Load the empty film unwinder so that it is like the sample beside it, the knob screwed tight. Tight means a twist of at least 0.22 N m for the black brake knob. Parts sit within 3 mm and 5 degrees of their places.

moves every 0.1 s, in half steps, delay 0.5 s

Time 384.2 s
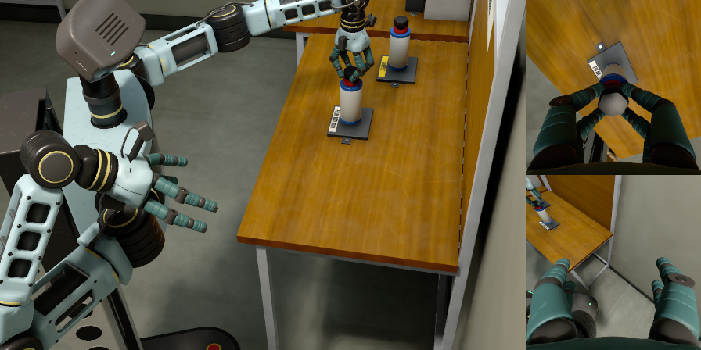C543 R458678430574562528543489410112t519434631i519566631m481566631r481434631e389706381 L540747604499600500566501425020t519518630i519482631m481483630r481517630e465703593

L500496498500650500500
L500496498500650500500
L500496498500628500500t500495498i500510497m500509497r500491497
L500496498500592500500t500499500i500499500m500499500r500499500
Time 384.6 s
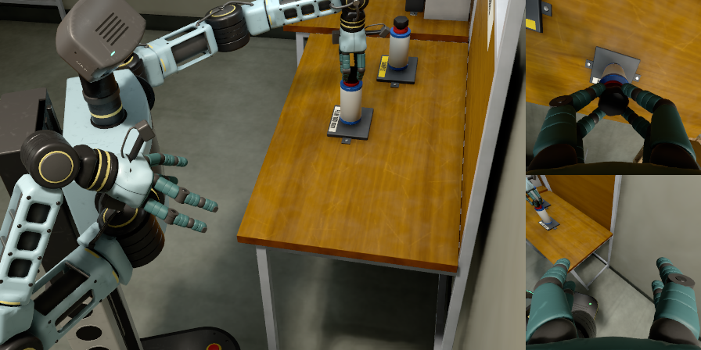C543 R458678430574562528543489410112t519434631i519566631m481566631r481434631e389706381 L540747604500600501492500400020t519518630i519482631m481483630r481517630e465702593

L498496498500554500500t500502500i500498500m500497500r500502500
Lt500504500i500496500m500495500r500504500
Li500496500
L498498498
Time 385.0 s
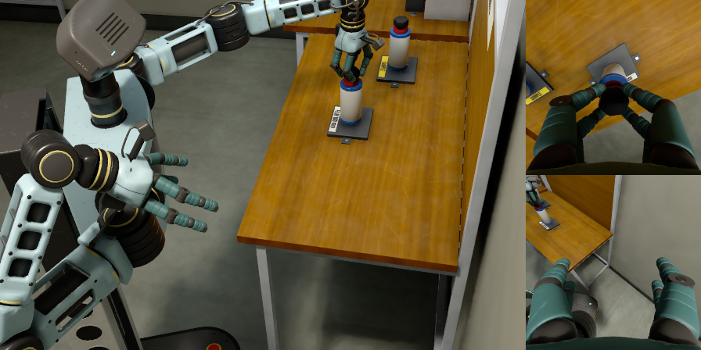C543 R458677431574562528543489410112t519434631i519566631m481566631r481434631e389706381 L540747604500600500423500436020t519518630i519482630m481484630r481518630e465702594

hold
hold
L498500500500456500500
L498500500500412500500
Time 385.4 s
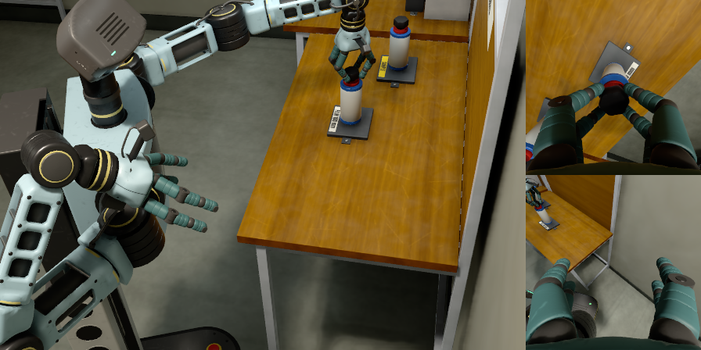C543 R458677430574562528543489410112t519434631i519566631m481566631r481434631e389706381 L540747604500600501404500472025t519521630i519480631m481481631r481521631e465702593

L498500500500374500500i500499500m500498500r500501500
L498498500500358500500t500501500m500497500r500502500
L498498500500354498500
L496498499500352498500i500499500
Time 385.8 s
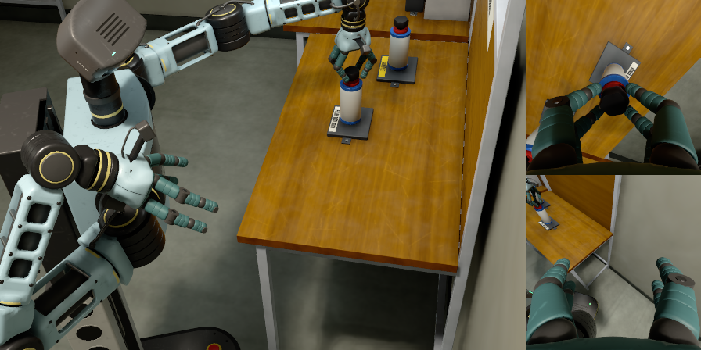C543 R458678430574562528543489410112t519434631i519566631m481566631r481434631e389706381 L540747604500600501404500473030t519523630i519477631m481479631r481523631e465702593

L496498499500350498500
L496500499500350500500
L498500500500350500500t499501500m500499500
L498500500500352500500
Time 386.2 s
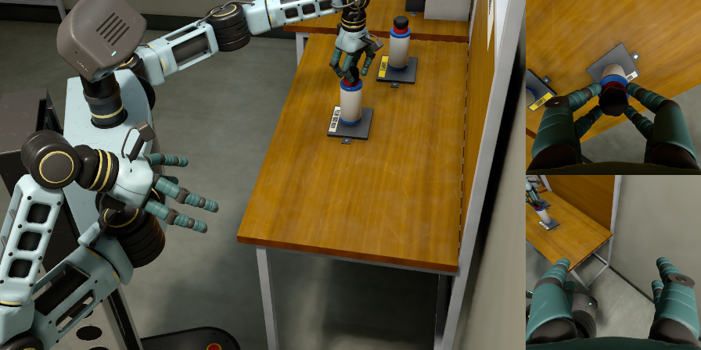C543 R458678430574562528543489410112t519434631i519566631m481566631r481434631e389706381 L540747604499600500431500428031t519523630i519476631m481477631r481523631e465702593

L498498500500352500500
L498498500500352500500
L498498500500350500500
L498498500500350500500
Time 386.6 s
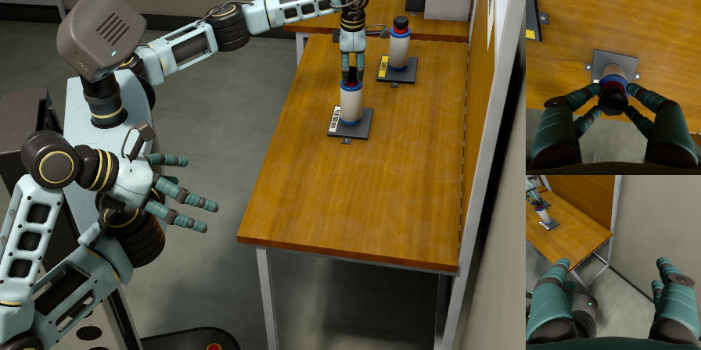C543 R458678430574562528543489410112t519434631i519566631m481566631r481434631e389706381 L540747604500600500503500400032t519524630i519476631m481476631r481524631e465702594

L498498500502350500500e503508496
L498498500502352500500
L498500500502352500500
L496500499500352500500
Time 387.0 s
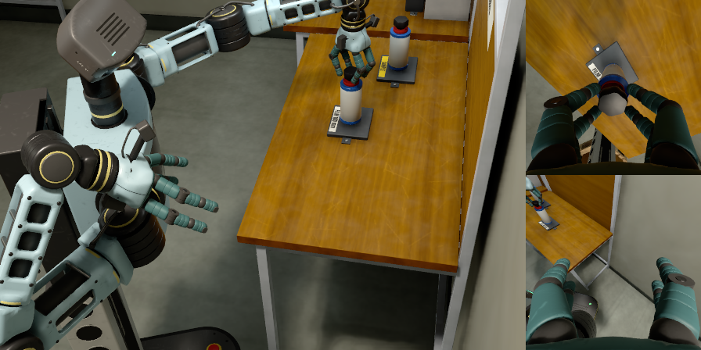C543 R458678430574562528543489410112t519434631i519566631m481566631r481434631e389706381 L540747604500600500573500432033t518525630i519475631m481475631r481525631e465702593

L496500499500350500500
L496498499500350498500
L498498500500350500500
L498498500500352500500
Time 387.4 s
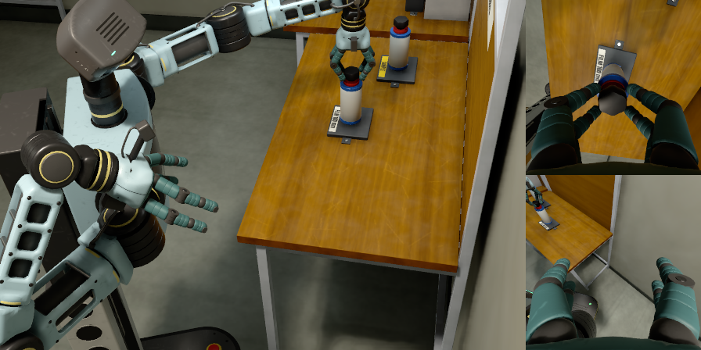C543 R458677430574562528543489410112t519434631i519566631m481566631r481434631e389706381 L540747604500600500600500505033t518525630i519475631m481475631r481525631e465703593

L498498500500352500500
L498500500500352500500
L498500500500350500500
L498500500500356500500t500495500i500506500m500505500r500495500
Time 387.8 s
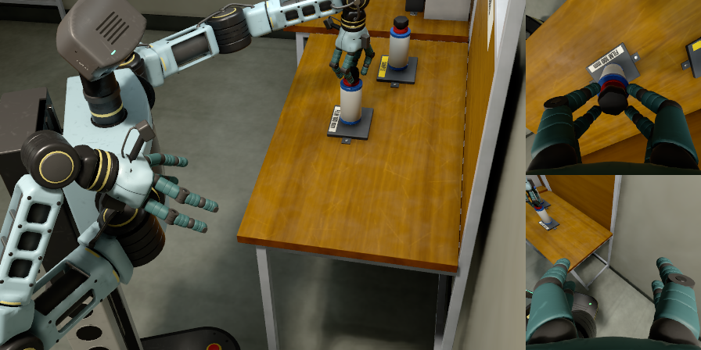C543 R458678430574562528543489410112t519434631i519566631m481566631r481434631e389706381 L540747604500600500566500575033t518525630i519475631m481475631r481525631e465704593

L498500500500388500500t500489500i500510500m500511500r500490500
L498500500500428500500t500492500i500507500m500508500r500492500
L498500500500464500500t500499500i500504499m500504499r500495499
Lt500495497i500511495m500508496r500491496
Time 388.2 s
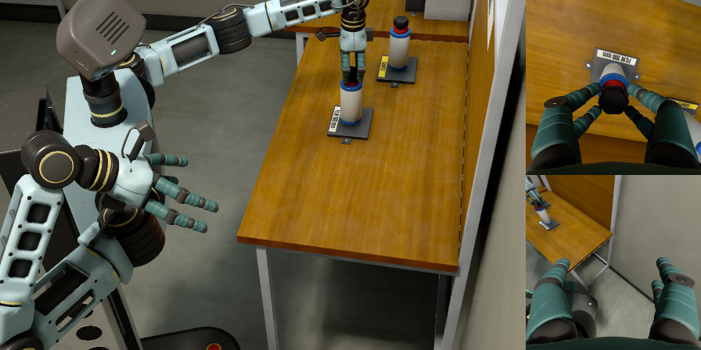C543 R458678430574562528543489410112t519434631i519566631m481566631r481434631e389706381 L540747604500600500493500600033t518525630i519475631m481475631r481525631e465704593

L498500498i500513495m500510496r500490495
Li500511496m500509497r500490496
Lt500494498m500507497
Lm500507498
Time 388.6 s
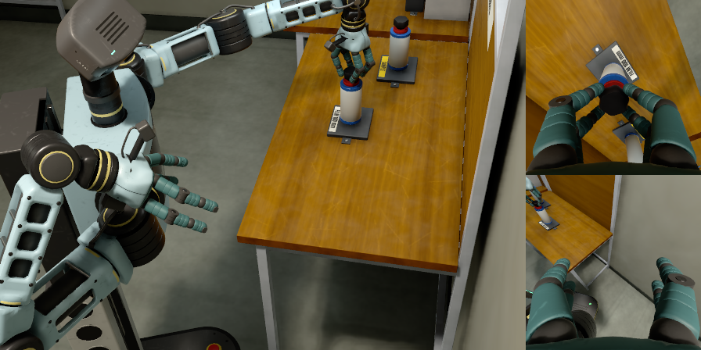C543 R458678430574562528543489410112t519434631i519566631m481566631r481434631e389706381 L540747604500600500433500575023t518520631i519480631m481481631r481519631e466704592

hold
hold
hold
hold
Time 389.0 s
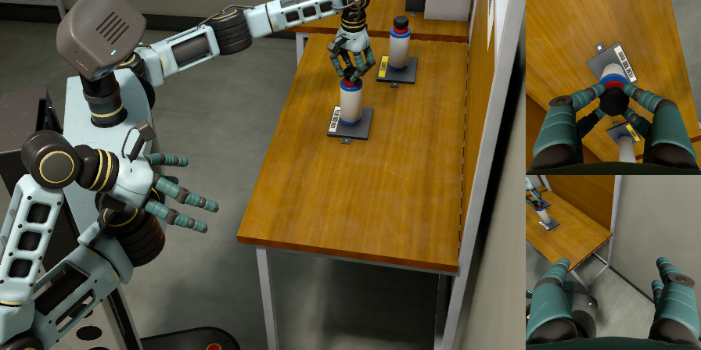C543 R458678430574562528543489410112t519434631i519566631m481566631r481434631e389706381 L540747604499600500429500570021t518520630i519482630m481483630r481518630e466705592

hold
L496496497500544500500
L496496497500588500500
L498496498500626500500
L498496498500640500500i500511496m500508497r500489496
L498496498500646500500t500493498i500513495m500509496r500488495
L498498500500648500500t500491497i500515494m500511495r500486494
L498496500500648500500m500512495r500485494
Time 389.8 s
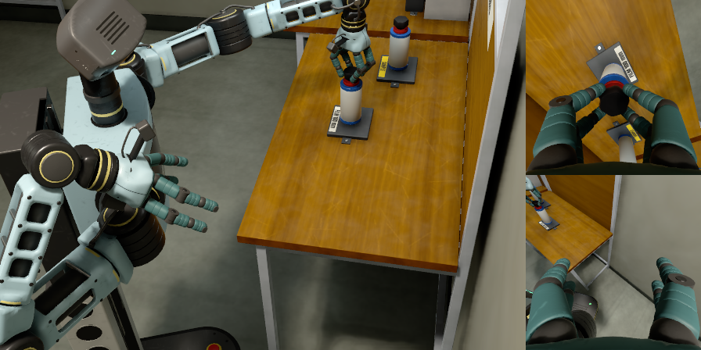C543 R458678430574562528543489410112t519434631i519566631m481566631r481434631e389706381 L540747604499600500431500573021t518520630i519482630m481483630r481518630e465705593

L498496500500648500500r500486495
L498496500500648500500i500516494
L498496500500650500500
L498496500498650500500
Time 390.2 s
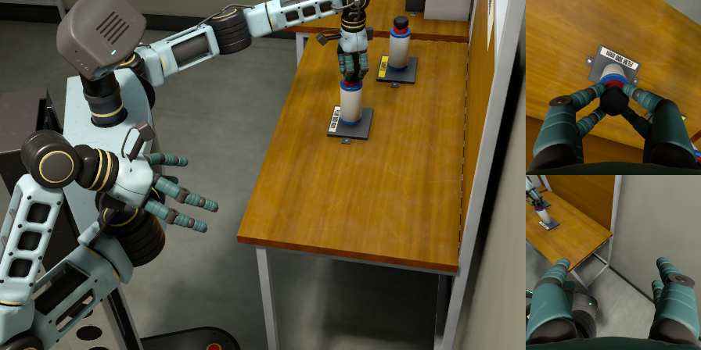C543 R458678430574562528543489410112t519434631i519566631m481566631r481434631e389706381 L540747604499600500494500600021t519519630i519482630m481483630r481518630e465704593

L498496500498650500500
L498496500498648500500
L500496500500648498500
L500496500500648498500
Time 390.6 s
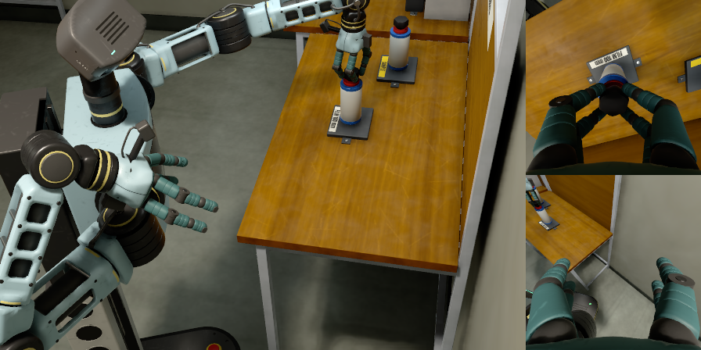C543 R458678430574562528543489410112t519434631i519566631m481566631r481434631e389706381 L540747604499600500566500575020t519518629i519482630m481484629r481517630e465704593

L500496500500650498500
L500496500500650500500
L500496500500650500500
L500496498500650500500
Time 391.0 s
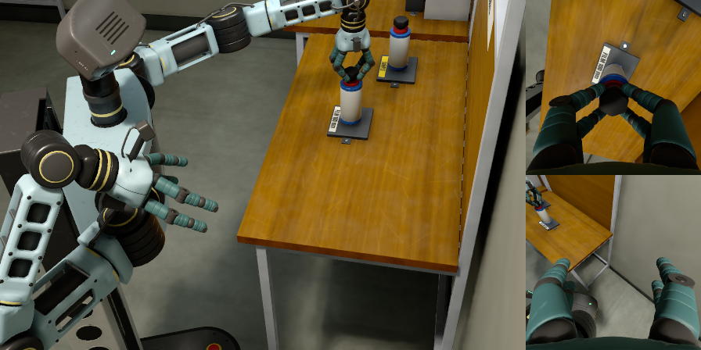C543 R458678430574562528543489410112t519434631i519566631m481566631r481434631e389706381 L540747604499600500600501505020t519518629i519482630m481484629r481517630e465703593

L500496498498648500500
L500496498498648500500
L500496498498648500500
L500496498500650500500
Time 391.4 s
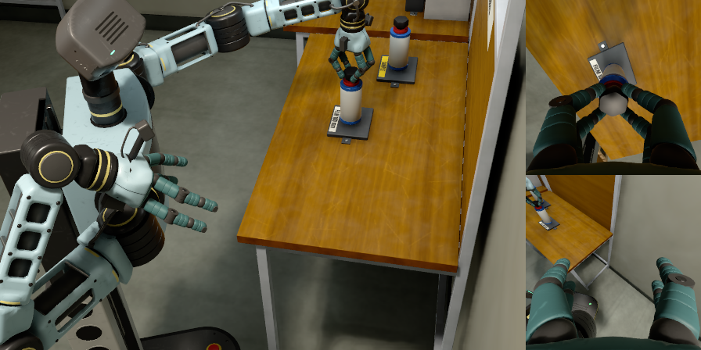C543 R458677430574562528543489410112t519434631i519566631m481566631r481434631e389706381 L540747604500600500573501432019t519518629i519482630m481483629r481516630e465703593

L500496498500650500500
L500494498500650500500
L501494496500642500500t499494498i501512495m501509497r501490496
L499494496500612500500t500498500i500504499m500503499r500496499
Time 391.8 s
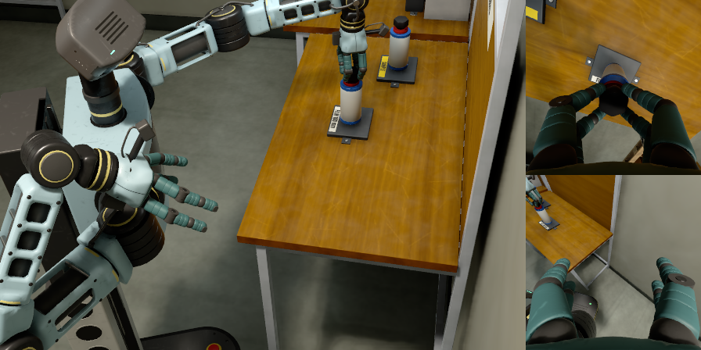C543 R458677431574562528543489410112t519434631i519566631m481566631r481434631e389706381 L540747604500600500503500400019t519518629i519482630m481483629r481517630e465703593

L499496496500574500500t500501500i500499500m500499500r500501500
Lt500503500i500497500m500497500r500503500
L499496496500516500500i500497500m500497500
hold
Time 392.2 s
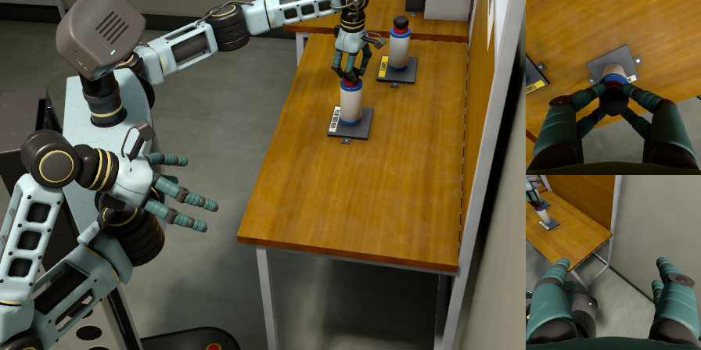C543 R458677431574562528543489410112t519434631i519566631m481566631r481434631e389706381 L540747604500600500430500428019t519518629i519483630m481483629r481517630e465702593

Lt500500499m500499500
Lt500499500m500499500
hold
L498498500500492500500
